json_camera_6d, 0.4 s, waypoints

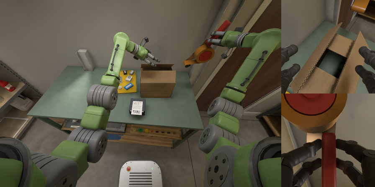R 427 -321 605, -23 -48 85, -94 -11 -32, 16, tips 19 -15 146, 18 17 146, -18 15 146, -18 -17 146. L 78 -241 708, 70 10 70, 45 71 -55, 100, tips 19 58 146, 18 -58 147, -18 -58 147, -18 58 147. Base. Head 0 52. Camera 1610, -1 -61 -79
{"right": {"position": [0.427, -0.321, 0.605], "rotation": [-0.242, 0.870, 0.429, -0.942, -0.106, -0.317], "gripper": 0.016, "thumb": [0.019, -0.015, 0.146], "index": [0.018, 0.017, 0.146], "middle": [-0.018, 0.015, 0.146], "ring": [-0.018, -0.017, 0.146]}, "left": {"position": [0.078, -0.241, 0.708], "rotation": [0.550, -0.702, -0.452, 0.450, 0.705, -0.548], "gripper": 0.100, "thumb": [0.019, 0.058, 0.146], "index": [0.018, -0.058, 0.147], "middle": [-0.018, -0.058, 0.147], "ring": [-0.018, 0.058, 0.147]}, "base": [0.000, 0.000, 0.000], "head": [-0.002, 0.908]}

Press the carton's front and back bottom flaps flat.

{"right": {"position": [0.423, -0.321, 0.601], "rotation": [-0.240, 0.870, 0.431, -0.944, -0.104, -0.314], "gripper": 0.001, "thumb": [0.019, 0.011, 0.133], "index": [0.018, -0.015, 0.129], "middle": [-0.018, -0.017, 0.129], "ring": [-0.018, 0.016, 0.128]}, "left": {"position": [0.073, -0.240, 0.706], "rotation": [0.546, -0.703, -0.456, 0.449, 0.705, -0.548], "gripper": 0.100, "thumb": [0.019, 0.058, 0.147], "index": [0.018, -0.058, 0.147], "middle": [-0.018, -0.058, 0.147], "ring": [-0.018, 0.058, 0.147]}, "base": [-0.001, 0.002, 0.002], "head": [-0.004, 0.907]}
